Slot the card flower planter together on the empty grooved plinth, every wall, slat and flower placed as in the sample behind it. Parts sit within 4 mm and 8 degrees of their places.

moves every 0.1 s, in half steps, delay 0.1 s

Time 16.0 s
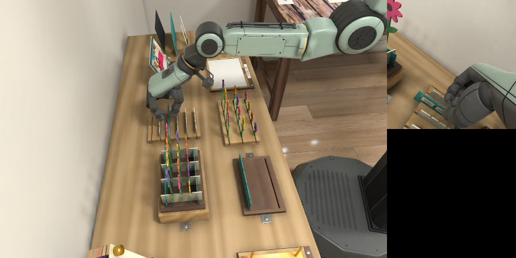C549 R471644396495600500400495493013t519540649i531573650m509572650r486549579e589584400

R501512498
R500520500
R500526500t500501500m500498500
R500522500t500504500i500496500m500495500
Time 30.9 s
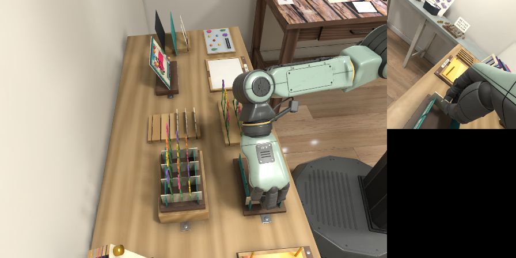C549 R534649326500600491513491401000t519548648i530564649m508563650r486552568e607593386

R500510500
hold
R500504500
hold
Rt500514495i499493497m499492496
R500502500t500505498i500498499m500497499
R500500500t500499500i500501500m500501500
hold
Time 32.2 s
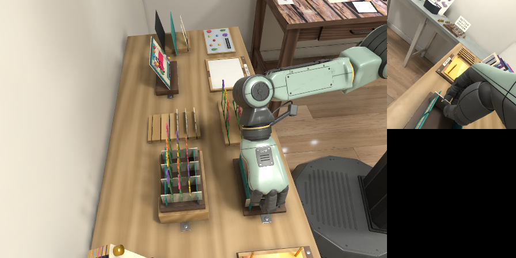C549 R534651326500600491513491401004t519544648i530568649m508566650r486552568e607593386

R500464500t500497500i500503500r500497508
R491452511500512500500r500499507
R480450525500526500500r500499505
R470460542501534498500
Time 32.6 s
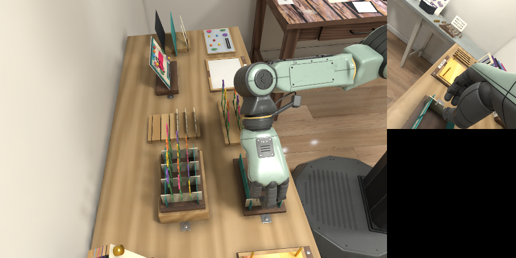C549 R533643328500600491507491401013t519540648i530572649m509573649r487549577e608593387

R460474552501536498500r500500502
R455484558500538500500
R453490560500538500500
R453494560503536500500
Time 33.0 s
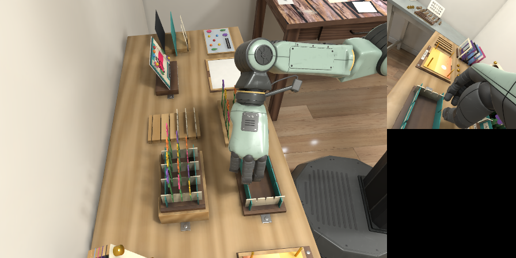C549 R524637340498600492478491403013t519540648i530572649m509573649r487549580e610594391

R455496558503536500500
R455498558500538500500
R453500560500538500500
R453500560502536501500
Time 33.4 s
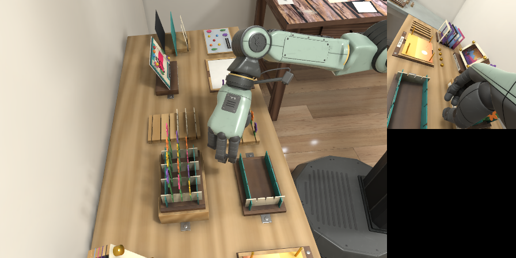C549 R514637353497600493452492413013t519540648i530572649m509573649r487549580e610595395

R452500559503536500500
R452500559503538500500
R452500559502538501500
R453502557502536501500
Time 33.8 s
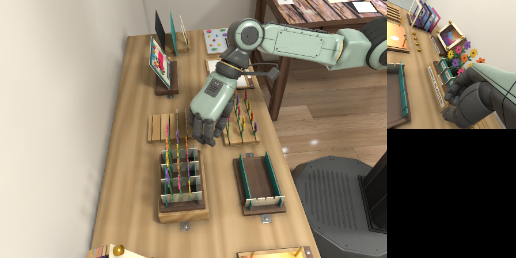C549 R503637367496600495429493430013t519540648i530572649m509573649r487549580e609594397

R453502557502536501500
R450504558503538500500
R449504556503538500500
R450508555502536501500
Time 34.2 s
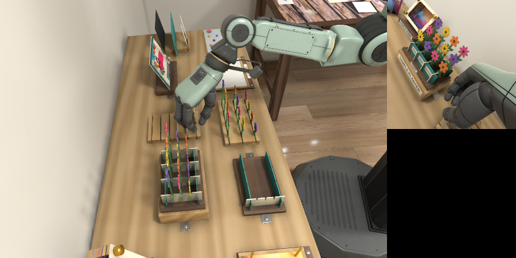C549 R492637380495600497412494453013t519540648i530572649m509573649r487549580e605593399

R450510555502536501500
R454518553501538498500
R455524548503536500500
R467532535502530501500
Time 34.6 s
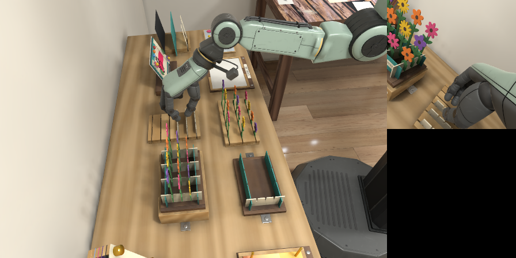C549 R482641392496600498402495479013t519540648i530572649m509573649r487549580e599590400

R482532519502522501500
R495524506502514501500
hold
hold
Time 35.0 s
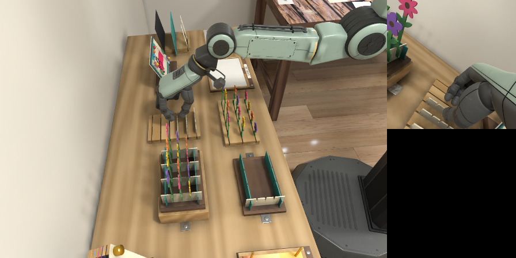C549 R478646396495600499400495494013t519540648i530572649m509573649r487549580e597588400

R500500500
hold
R500506500
R500514500
R500520500
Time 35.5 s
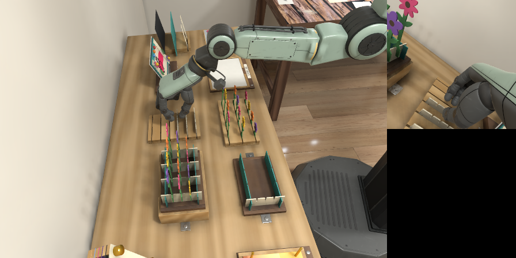C549 R478647396495600499400495494013t519540648i530572649m509573649r487549580e597588400

R500524500
R500522500t500504500i500497500m500496500
R500516500
R500508500t500504500i500496500m500496500
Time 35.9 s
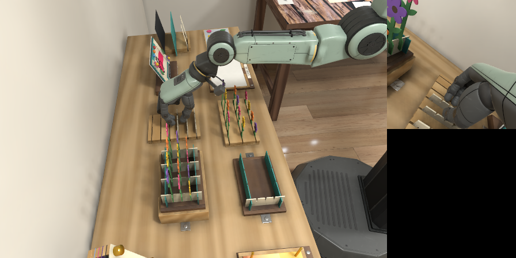C549 R478651396495600499400495494012t519541648i530571650m509572649r487549580e596588400

Rt500504500i500496500m500496500
Ri500496500m500496500
Rt500504500i500496500m500496500
Rt500504500i500496500m500495500
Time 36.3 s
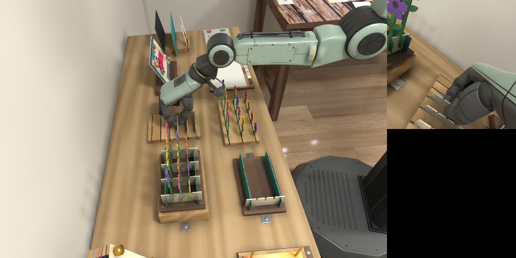C549 R478653396495600499400495494001t519546648i530566650m509566650r487549580e596588400

R500498500t500502500i500500499m500499500
R500494500t501510496i499497498m499497497r500500498
R500482500t502518493i498493497m499493496r500500496
R501466498t502520492i498491497m499491495
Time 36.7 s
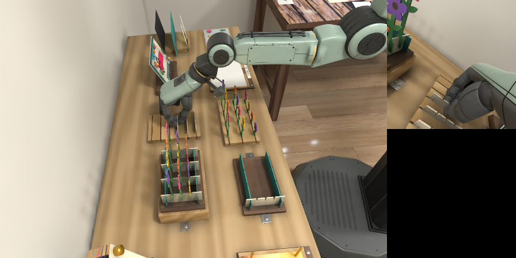C549 R478652396495600499400495494000t520547649i531565649m508565650r487549579e596588400

R509454492500488500500r500500496
R518450483501474498500i498490496m499490495r500500497
R528456471501468498500r500500497
R537466458500464500500r500501497
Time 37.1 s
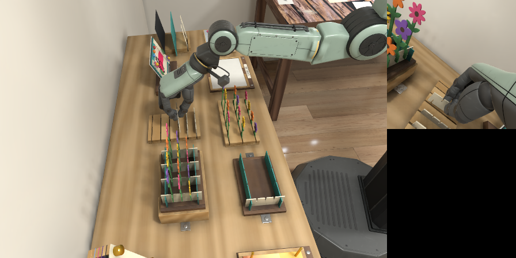C549 R480643394495600499401495484000t519549648i530564649m509564649r487549574e598589400

R545476452498464499500
R548482451498464499500r500501497
R548486448498462499500
R548490448498462499500r500501497
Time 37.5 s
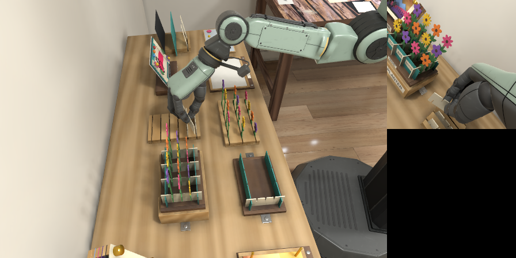C549 R489637384495600498409494459000t519549648i530564649m509564649r487550571e603591400

R548494448498464499500
R548494448500464497500
R549494447500464497500
R549494447498464499500
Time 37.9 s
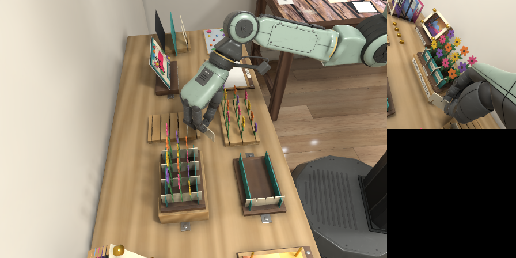C549 R499635373496600497424495435000t519549648i530564649m509564649r486551568e606593398

R549496450498462499500
R549496450498462499500
R549498447498464499500
R548498448498464499500
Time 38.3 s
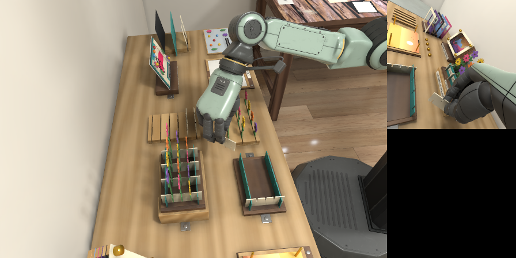C549 R510633361496600496445495417000t519549648i530564649m509564649r486551568e609594396

R549498450500464497500
R549500450500464497500
R548504448498464499500
R546506450500464500500
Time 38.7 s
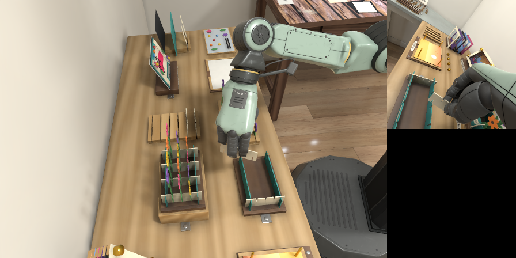C549 R521633350498600495470495405000t519549648i530564649m509564649r486551568e610594394

R548514451500464500500
R543524455498466499500
R530528468498472499500
R515528484500478497500
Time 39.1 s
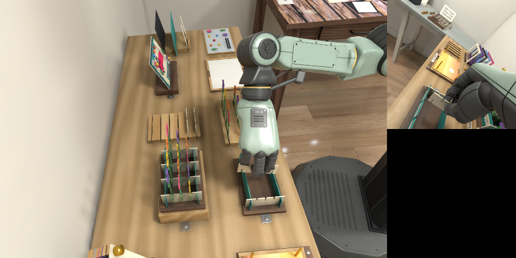C549 R531636339499600495496495400000t519549648i530564649m509564649r486551568e611594391

R506520495500488497500
R501508498
hold
hold
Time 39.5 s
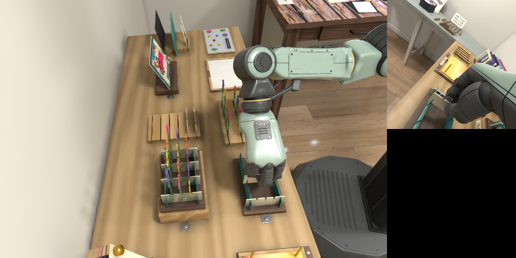C549 R534641337501600495507495400000t519549648i530564649m509564649r486551568e609594390

R500500500498498499500
R499502502497498498500
R499506502
R499510502498500499500
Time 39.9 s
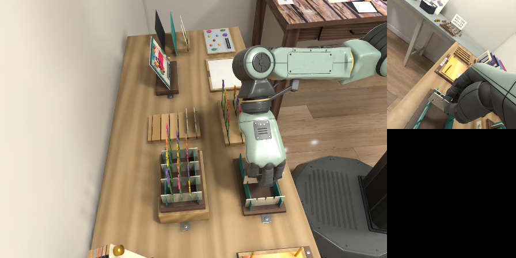C549 R534641337502600494507494400000t519549648i530564649m509564649r486551568e608593390

R502514501
R502516501
R500520500
R500524500
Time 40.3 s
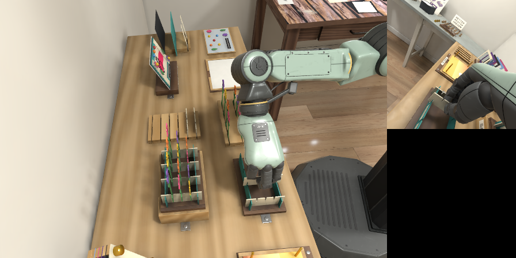C549 R534643337502600493507493401000t519549648i530564649m509564649r486551568e608594390

R500528500
R500528500
R500526500
R500520500
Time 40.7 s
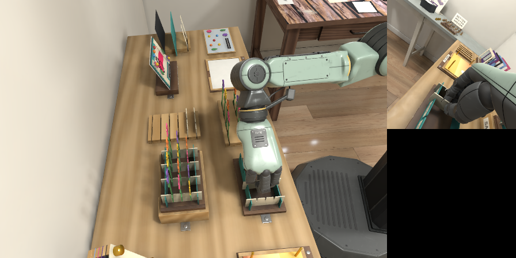C549 R534649337503600493507493401000t519549648i530564649m509564649r486551568e608593390

R500512500
R500506500
hold
hold
R500502500t501510497i499496499m499495498
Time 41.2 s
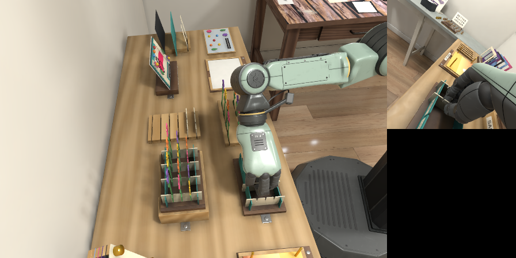C549 R534651337502600493507493401000t519548648i530565650m508564649r486551568e608593390

R500500500t500501500i500499500m500499500
Rt500499500i500501500m500501500
hold
Rt500500499i500501499m500501499
Rt500499500i500501500m500501500
R500498500t500495500i500505500m500506500r500500501
R500484500t500493500i500506500r500498506
R500464500t500495500i500504500r500499506
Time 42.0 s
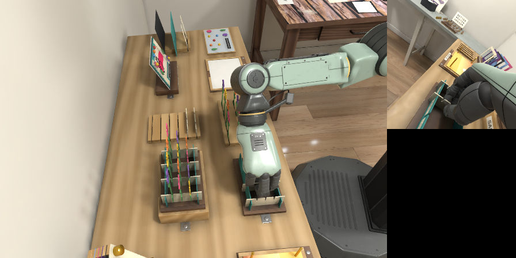C549 R534651337502600493507493401003t519545648i530568649m509568649r486551568e608594390

R492454507500510500500m500502501r500499507
R482452519500524500500r500499506
R473462532501534498500r500499505
R463474542501536498500
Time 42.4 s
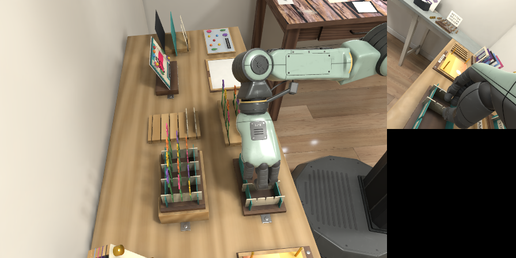C549 R532642339501600493499493400013t519540648i530572649m509572650r487549577e610594391

R457482545500536500500
R455488548502536501500
R456492550502536501500
R456494550502536501500
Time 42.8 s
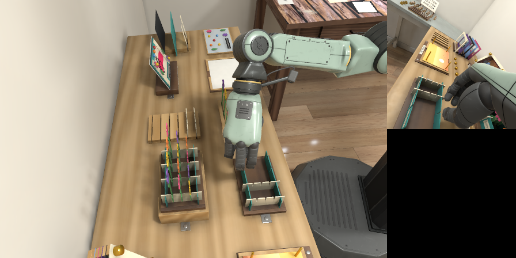C549 R523637349500600493471494404013t519540648i530572649m509573650r487548579e611595394

R455494548502536501500
R455496548502536501500
R456498550502536501500
R456500550502536501500
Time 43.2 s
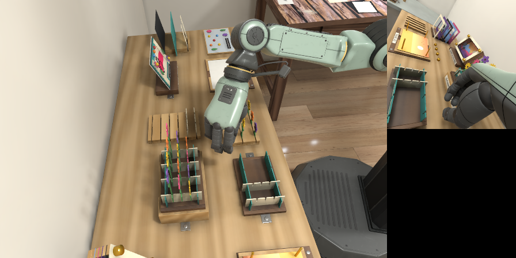C549 R513636360499600494446494416013t519540648i530572649m509573650r487548579e610595396

R458500551502536501500
R459500549502536501500
R461502551502536501500
R460504552502536501500
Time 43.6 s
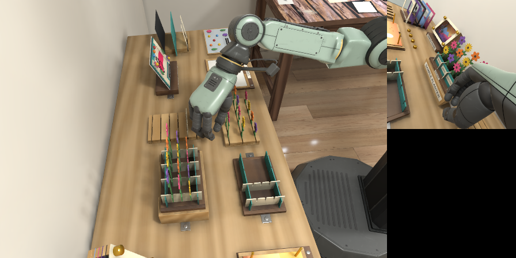C549 R503636371497600495425494434013t519540648i530572649m509573650r487548579e609594398

R460506552502536501500
R462508552502536501500
R464510553502536501500
R462512552502534501500
